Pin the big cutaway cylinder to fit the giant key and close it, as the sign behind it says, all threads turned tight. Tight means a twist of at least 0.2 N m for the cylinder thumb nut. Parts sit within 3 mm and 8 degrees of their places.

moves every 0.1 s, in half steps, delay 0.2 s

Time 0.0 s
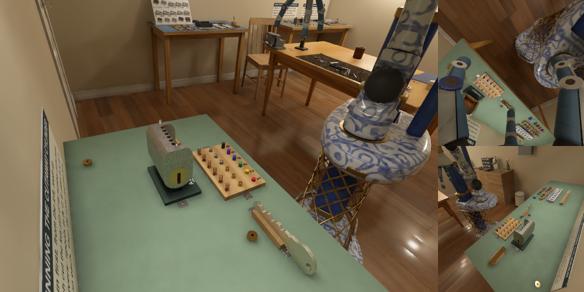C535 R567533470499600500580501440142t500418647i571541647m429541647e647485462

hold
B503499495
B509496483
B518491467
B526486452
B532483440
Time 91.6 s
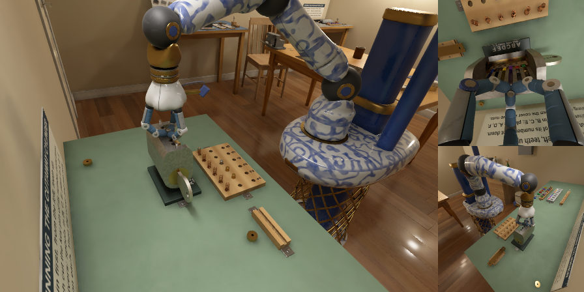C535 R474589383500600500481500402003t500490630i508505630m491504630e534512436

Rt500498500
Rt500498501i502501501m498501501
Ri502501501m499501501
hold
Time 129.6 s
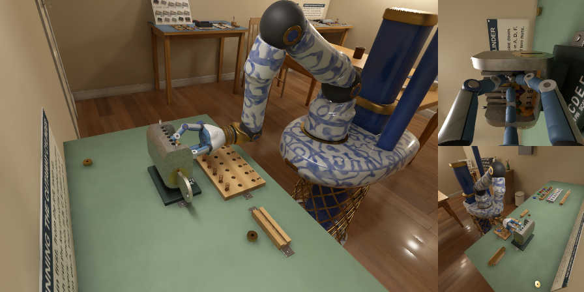C535 R475602391411500455523587456020t500482647i516509646m484509646e535523399

R504496503
R504496503
R504496503
R504496503
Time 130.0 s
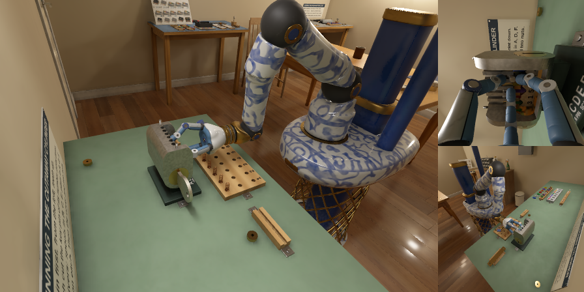C535 R476601391411500455523587456020t500482647i516509646m484509646e536522399

R504494503
hold
R502496500
hold
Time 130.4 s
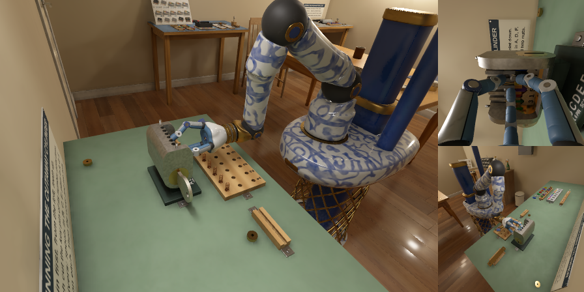C535 R477600392411500455523587456020t500482647i516509646m484509646e536522400

hold
hold
hold
R496498499498498500500
hold
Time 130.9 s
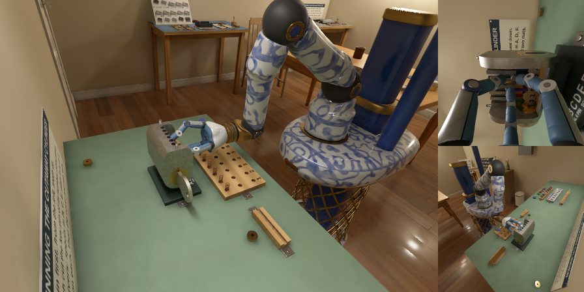C535 R477600392411500455523587456020t500482647i516509646m484509646e536521400

R494500499
R494500497
hold
R498500500t500501500i499499500m501499500
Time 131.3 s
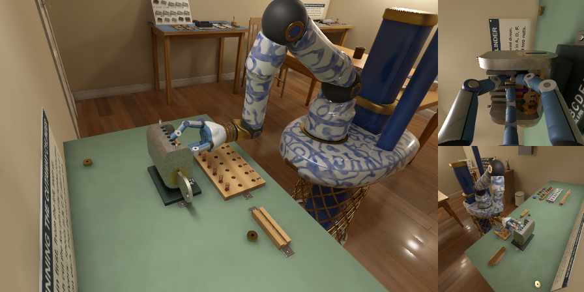C535 R476600391411500454523586455020t500482647i516509646m484509646e536521400

R498500502t500505498i494496497m506496497
R497500504t500501499i499499499m501499499
R497500504t500505498i494496497m506497497
R497502504t500498501i502501501m498502501
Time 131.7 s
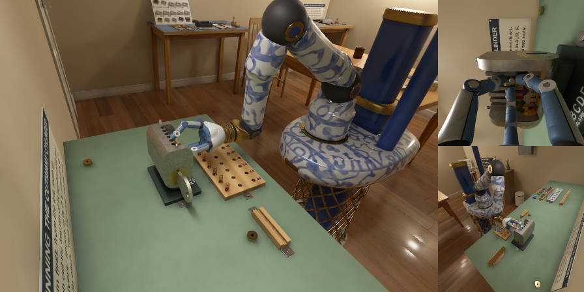C535 R475600391411500454523586455017t500483646i514508646m486508646e536521400

Rt500502499i497498499m503498499
R500500502t500506497i492496496m507496496
R500500502t500506498i493496497m507496497
R499500504t500502500i498498499m502499500
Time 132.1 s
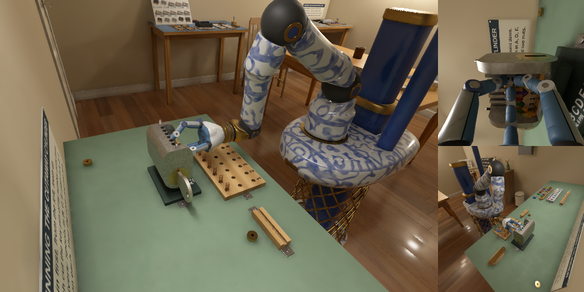C535 R475601392411500454523586455013t500485645i512507645m488507645e536522400

Rt500503499i497497498m502499500
Rt500504498i495496497m503498498
hold
Rt500505498i496495498m504498498
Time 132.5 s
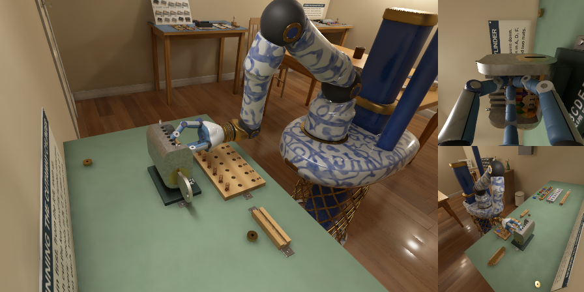C535 R475601392411500454523586455008t500486645i510506644m491505644e535522401

Rm503498499
hold
Rt500504498i496496498m502499499
R500498500i497497498
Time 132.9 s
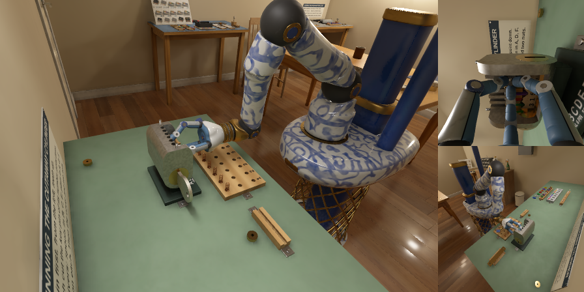C535 R475601392411500454523586455007t500487645i510506645m492505644e535522401

R500496500i498497498m501499499
R502494500500500498500t500503499
R502492500
R502490500i498497499
R500490500t500500501i499500500m500500501
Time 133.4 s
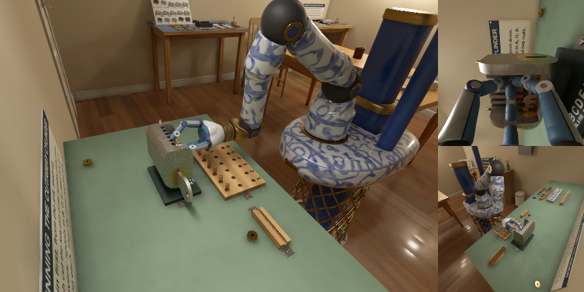C535 R475600392411500454523586455006t500487645i510506644m492505644e536521401

R500488500i501502501m499501501
R502486500i499501501m500500501
R502488500t500501502i501501503m499501503
R500492500t500502501i504503502
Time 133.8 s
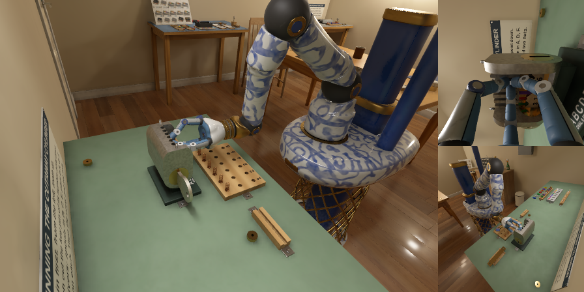C535 R475598392411501454524586455004t500489645i508504644m492504644e538519401

Rt500504501m501500502
Rt500505500m504498500
R500500500t500503500i499500501m502499500
R500498500t500495500i499499501m497502500
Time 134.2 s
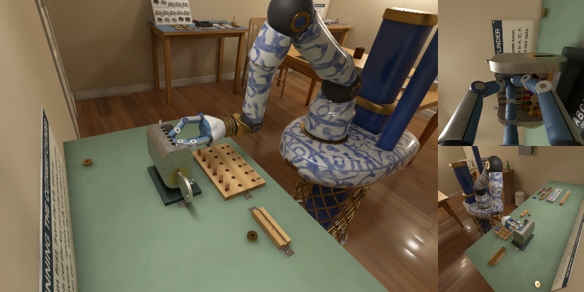C535 R475596392411501454524586455006t500491647i512507646m491505647e539517402

R502496500
R502492500500500502500
R500488498t500498500
R500488498i499500499
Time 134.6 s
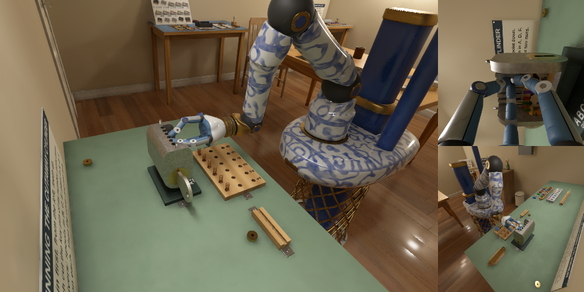C535 R475596392411501454524586455008t500489647i512507647m490506647e539517402

R502488498
R500488498
R500486498
R502488498
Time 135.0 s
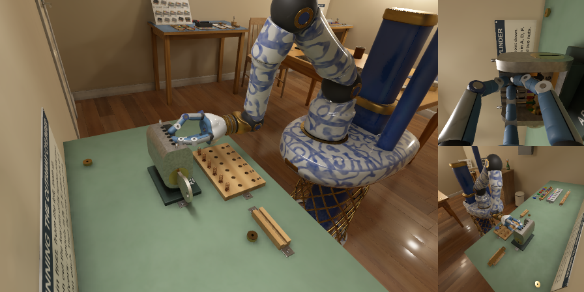C535 R476593392411500454523586455010t500487647i512507647m489507647e541514402

R502488498
R500488498
R500490498
R500492498
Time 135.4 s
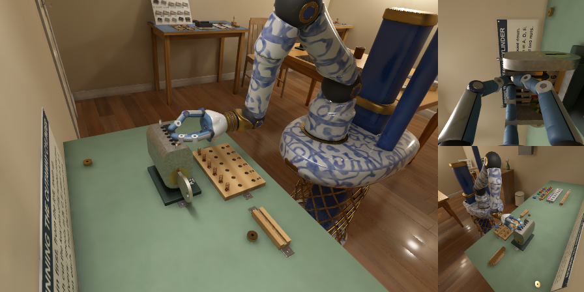C535 R476591392411500454523586455010t500487647i512507646m489507647e542512403

R500492500
R500494500
R500496500
hold
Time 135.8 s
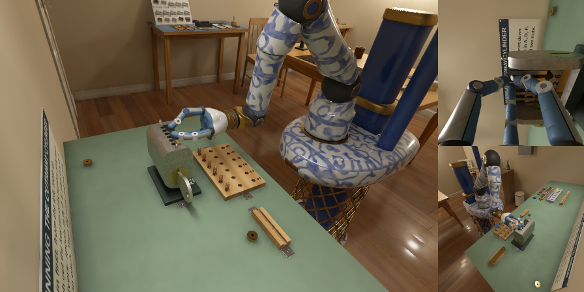C535 R476589392411500454523586455010t500487647i511507646m489507647e544510403

hold
hold
hold
R500498500i499499500
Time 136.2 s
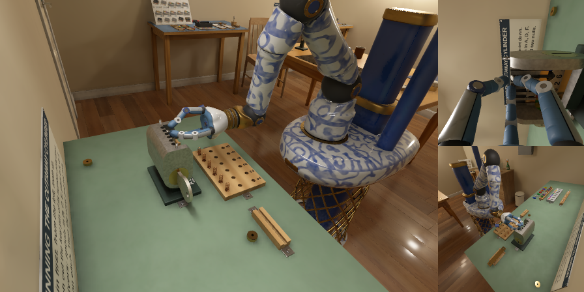C535 R476589392411500454523586455010t500487647i511507646m489507647e544510403

R500494500502500500500
R500492500
R500492500
R498492500i500499500
R498492500i501500500
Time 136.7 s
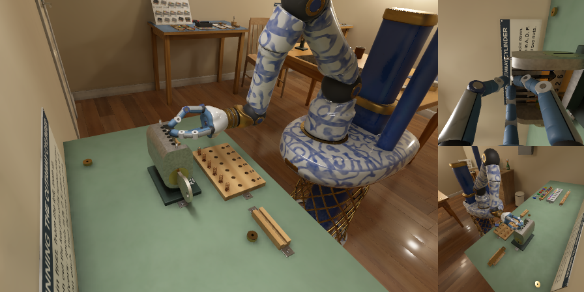C535 R476588392411500454523587456010t500487647i511507647m489507647e545509403

R498494500
R498494500
R496494499
R496494497
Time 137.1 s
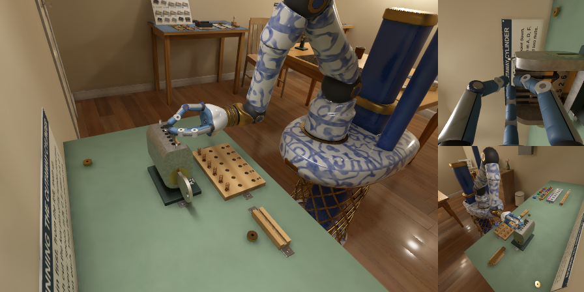C535 R476586392411500454523587456010t500487647i511506647m489507647e546508404

R496496497
R496496497
hold
R498496500
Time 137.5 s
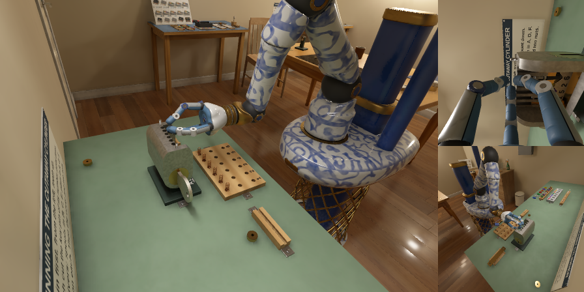C535 R475585391411500454523587456010t500487647i512506647m489507647e547507404

R498498500
hold
hold
hold
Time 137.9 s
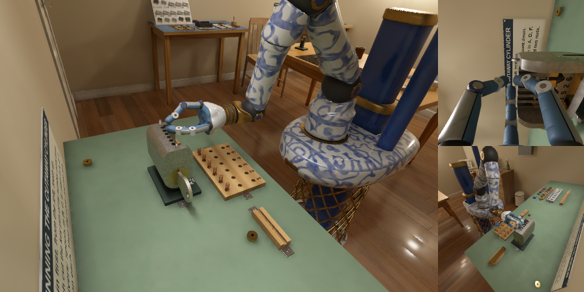C535 R475585391411500454523587456010t500487647i512506647m489507647e547506404

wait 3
Re498496510
Re491490537
R500500500e482488562
Re479488573
Re481492574
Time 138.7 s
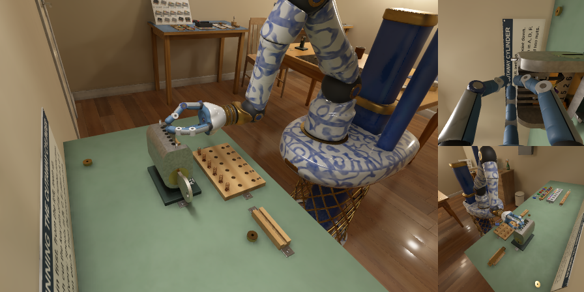C535 R475585391411500454523587456010t500487647i512506647m489507647e547506407

R500498500e481496574
R500498500e483500574
Re483504576
Re485510578
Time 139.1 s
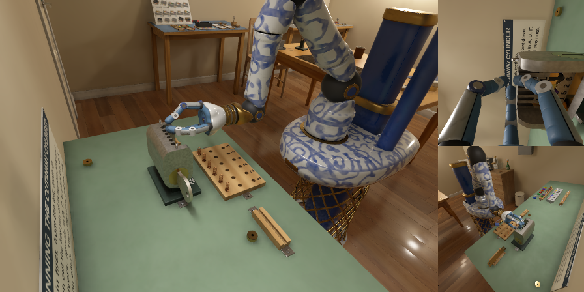C535 R474585391411500455522587456010t500487647i512506647m489507647e542504423

Re485514578
Re486518581
R500496500t500497500i502502500m497501500e492516574
R502490500503498494500t500496500i503502500m496502500
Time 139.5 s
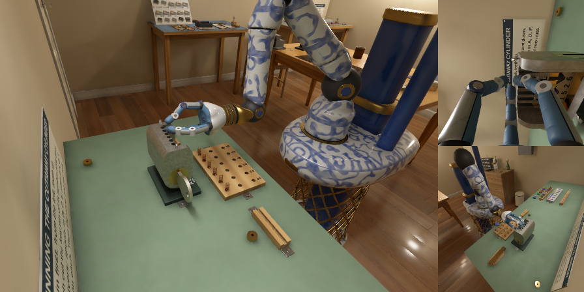C535 R474585391411501455523587456010t500487647i512506647m489507647e539506438

R506482501507498487500i503502500
R510470502511498478500t500498500e585426474
R513466507512500470500e611414467
R517474505509504463500e616426470
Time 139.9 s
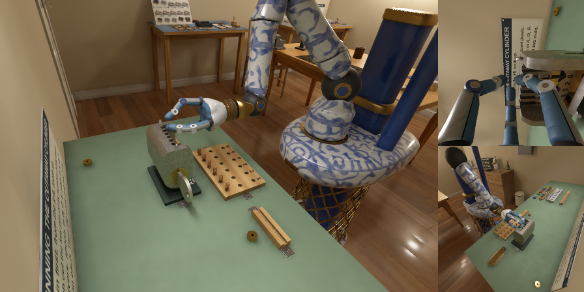C535 R475583391411508455528586459017t500483647i514508647m486508647e542504447

R520488502504506460500
R520494502499508455500
R520496500495510454500
R520496500495512452500
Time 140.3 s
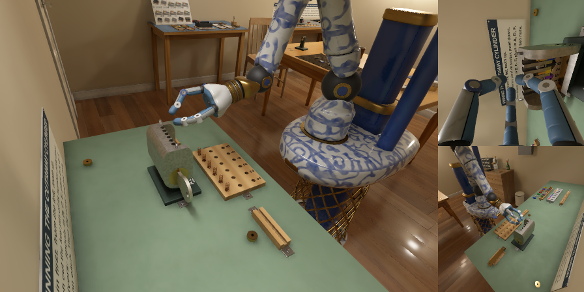C535 R479579392416532457549578461018t500483647i515509647m485509647e564489441

R520498500497514453500
R520496502499516455500
R518498500499518455500
R516500503500520457500
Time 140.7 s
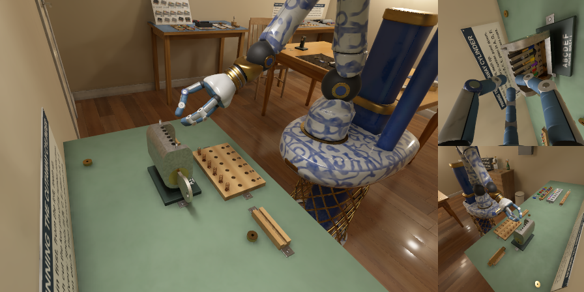C535 R483579392427557463568556453019t500483647i515509647m485509647e580484437

R511496504499520461500
R514494501499522461500e476508550
R519496498500522459500e474508529
R522498494502522460500e468510518
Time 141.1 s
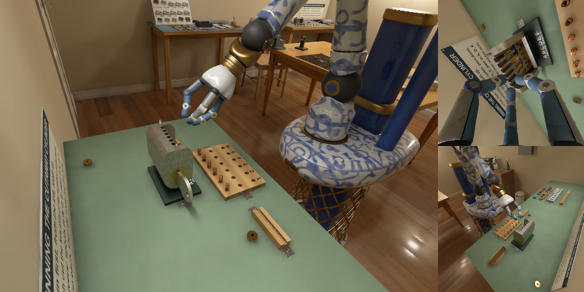C535 R487579393442577471574534442019t500483647i515509647m485509647e582484442

R519498498504524460500
R518498500508526461500
R518498500510526461500
R518498500510528461500
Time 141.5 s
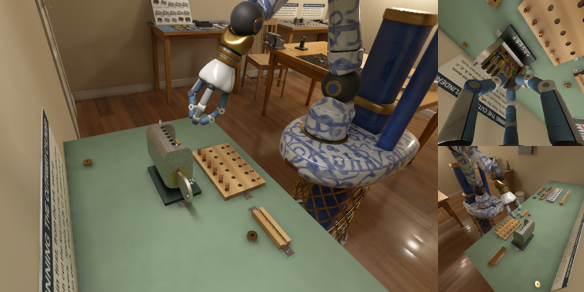C535 R492579392463591481570514430019t500483647i515509647m485509647e576486447

R516498499512528462500
R516498499513528466500
R515500499512528472500
R510500500508526479500
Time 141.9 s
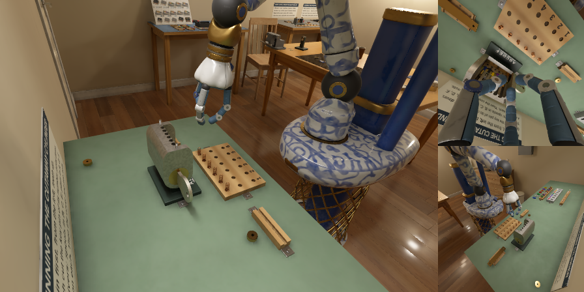C535 R496578392487599493556502417019t500483647i515509647m485509647e565489446

R506500499507522485500
R502500500504514493500
hold
hold
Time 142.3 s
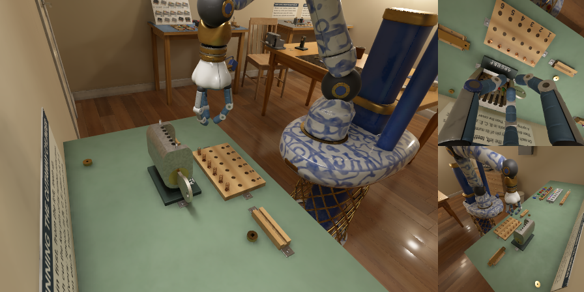C535 R498579392500600500541500409019t500483647i515509647m485509647e558493444

hold
hold
Rt500493502i506503502m494503502
Rt500475506i522513506m478513506
Rt500456505i541524504m459524504
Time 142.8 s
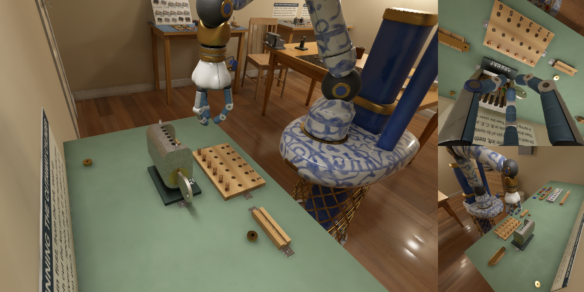C535 R498579392501600500540500408019t500482647i515509647m485509647e557493444

Rt500448498i547527498m453527498
Rt500463495i536521494m464520494
Rt500477494
hold
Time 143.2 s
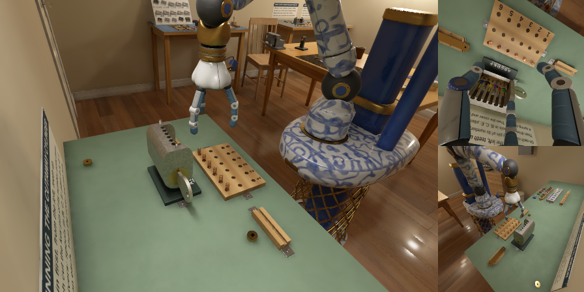C535 R498579392501600500540500408120t500431651i558534651m442534651e557493444

hold
R504500499500502500500t500503500i499499500m501500499
R507502495500504500500t500514500i494496500m506497500
R512504490500508500500i490494500m510495500
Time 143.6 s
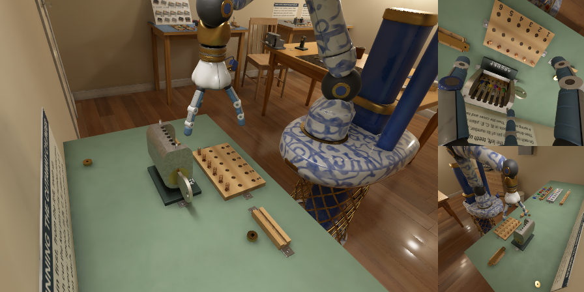C535 R498579392501600500540500408142t500417647i571541647m429540647e557493444

R517506485500514500500t500510499i491495499m509495499
R524508482500518500500t500506499i491495499m509495499
R529510479500520500500t500505500i491495500m509495500
R531512478500520500500t500505500i490494500m510494500
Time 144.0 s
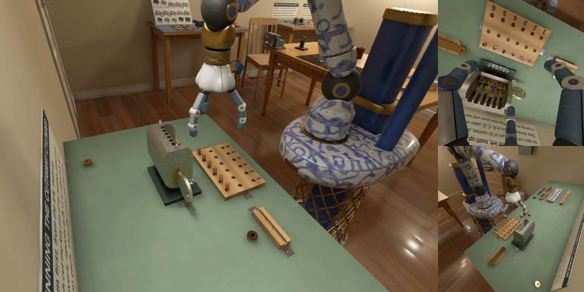C535 R501580390501600500533500406121t500432647i560535647m440535647e558492442

R529512477500520500500t500505500i489494500m510494500
R529512477500522500500t500507500i490494500m510494500
R529512479500522500500t500508500i490494500m510494500
R529514479500520500500t500508500i490494497m510494498
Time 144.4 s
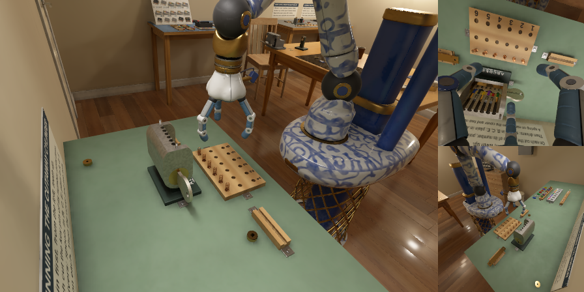C535 R508583385500600500516500401096t500440647i546527647m453527647e562490439

R524518480500518500500t500508500i490494493m510494494
R520530482500514500500t500508500i490494490m510494490
R516542483500512500500t500509500i489494489m511494488
R509554485500508500500t500511494i490494493m510494492
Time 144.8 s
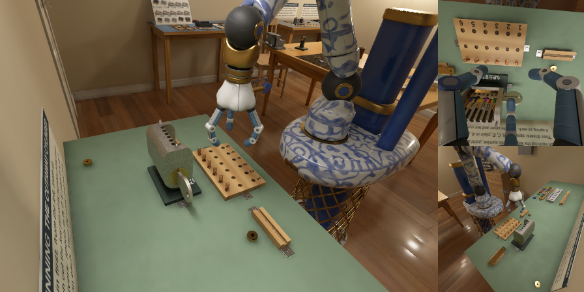C535 R514587380500600500503500400068t500450647i533519640m467519641e562490436

R504560489t500512490i491495496m509495496
R502562490t500512488i492495499m508495499e460522494
R500562492t500511491i495497499m505497499
R497558493t500509496i495497500m505497500
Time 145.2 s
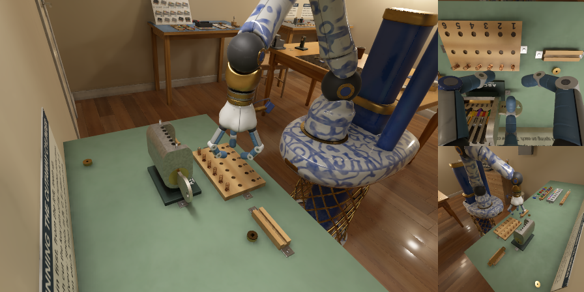C535 R515598378501600500499500400044t500463639i523513633m477513633e558492434

R499550494500502502500t500506499i495498500m505497500
R499540494t500505500i496498500m504498500
R498534498t500504500
R498530500t500507500
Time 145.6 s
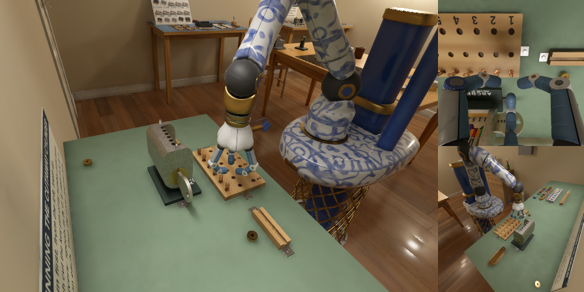C535 R515609376500600500498500400027t500474633i517510633m483509633e550497432

R498528500
R498528498t500501499i499499499m501499499
R498530500t500501498i496498498m504498498
R498526498t500502500i501500500m501500500
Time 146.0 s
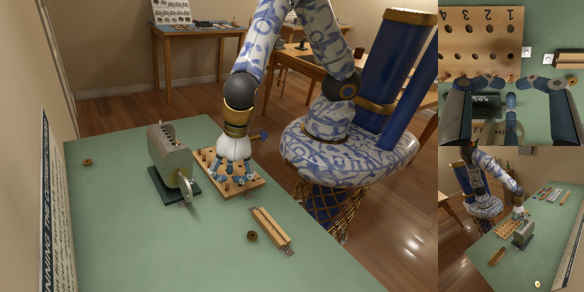C535 R514616376500600500498500400020t500481633i515509633m485509633e546500429

R498524500i501501501m499501501
R498518500t500501501i502501501m498501501
R500512500
R500506500
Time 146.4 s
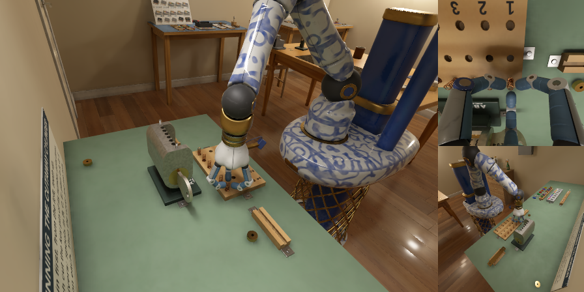C535 R514622376500600500498500400018t500483633i515509632m486509632e543503428

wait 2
Rt500503500i498499500m502498500
Rt500505500i496498500m504497500
Rt500505500m504498500
Rt500505500i496497500m505498500
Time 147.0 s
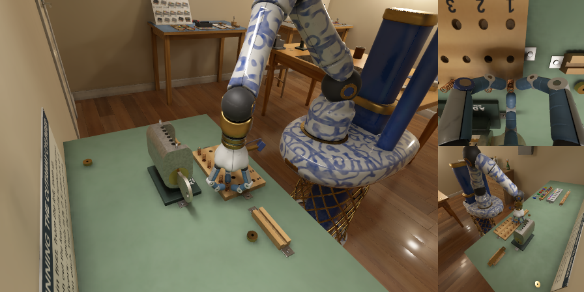C535 R514623376500600500498500400018t500483633i515509633m485508633e542504427

Rt500505500i496497500m505498500
Rt500500499i499500499m501500499
Rt500502497i496498496m504497496
Rt500505495i492495493m508495493
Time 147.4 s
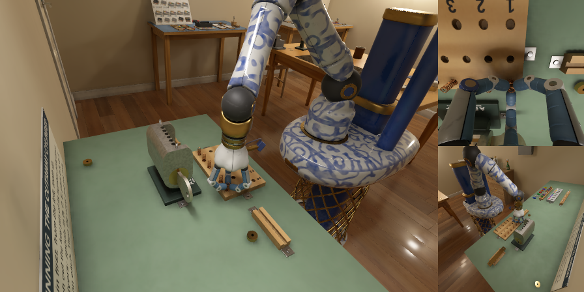C535 R514623376500600500498500400008t500489633i511506633m489506633e542503427

R500496500t500508495i490494492m510494492
R500482500t500507496
R498466500500498500500
R489446504500496500500i491495494
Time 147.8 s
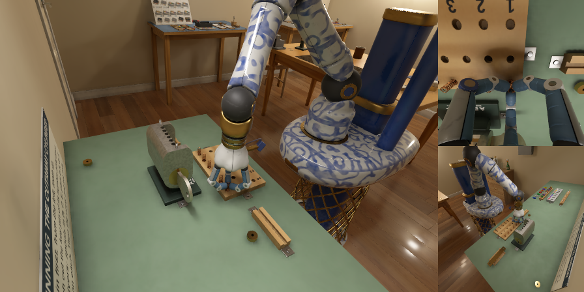C535 R514623376500600500498500400006t500489632i510506631m490505632e542503427

R476430508500492500500
R461418513498486498500e515486536
R448412516500482498500e509490536
R441408519500482500500
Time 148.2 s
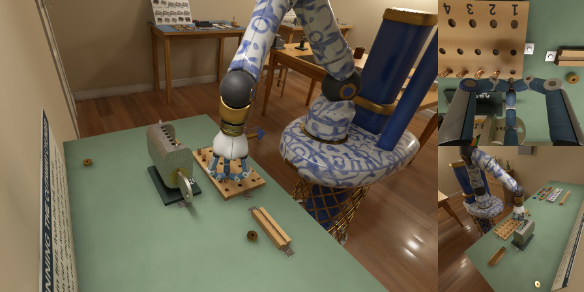C535 R511612376499600500501500400006t500490632i510506631m490506632e547499430

R444410517500482500500
R442412517500480500500
R438420512500482498500
R432440495500488498500
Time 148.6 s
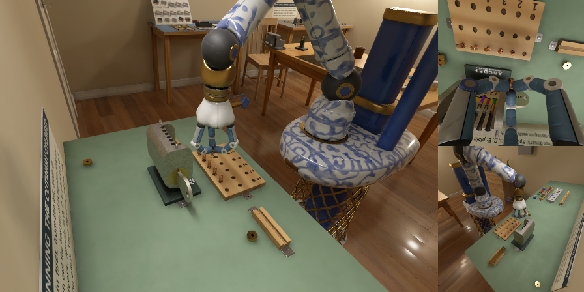C535 R500593380500600500514500401006t500490632i510506631m490506632e549497437

R425462479500492500500
R430488472
R442502472
R463514481
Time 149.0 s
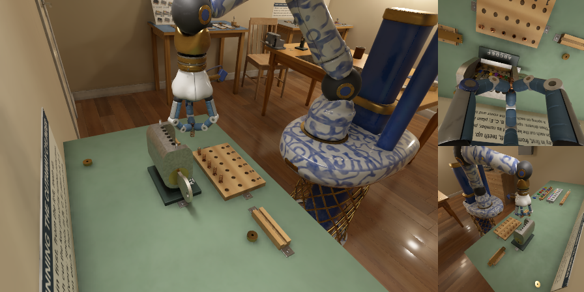C535 R486580380501600500524499403006t500490632i510506631m490506632e543502436

R484520489
R496514497
hold
hold
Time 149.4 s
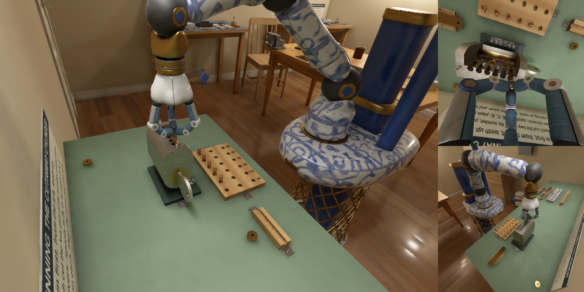C535 R478582376501600500525500403006t500490632i510506631m490506632e537508431

hold
R500500500
R498502500
R498504500
R500506500
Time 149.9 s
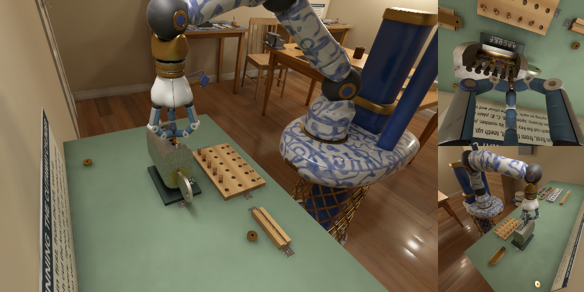C535 R478583376500600500524500403006t500490632i510506631m490506632e537508431

R500508500
R500508502
R500510500
R500510500
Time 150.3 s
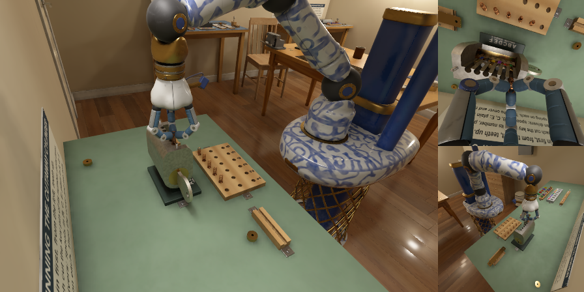C535 R478584376500600500524500403006t500490632i510506631m490506632e536509431

R500510500
R500508500
R500508500t500503498i495498497m505497497
Rt500499500i499500500m501500500
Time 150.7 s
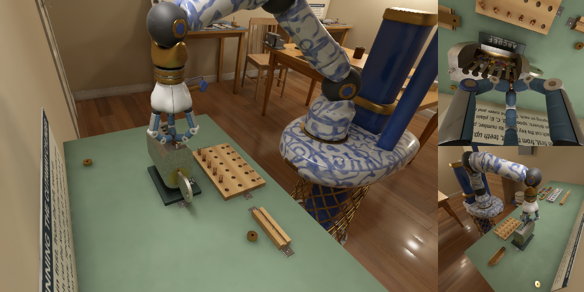C535 R478586376500600500524500403006t500490632i510506631m490506632e536509431

R500504500i501500500m499500500
Rt500499500i501501500m499501500
R500502500t500498499i502501499m498501499
Rt500497499i502501499m498502499
